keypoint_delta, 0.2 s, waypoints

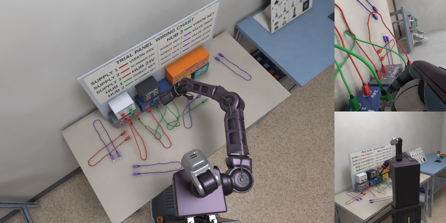R -40 1170 551, -40 85 35, -70 -4 -72, 3, tips 13 29 105, 13 51 105, 6 37 53, -9 36 47, -18 35 43. Base. Camera 1322, -1 92 38, 100 1 0

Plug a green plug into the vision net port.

R481495516516510488520510496t501511496i502490497m500500499r500500500l500500500 B500500500
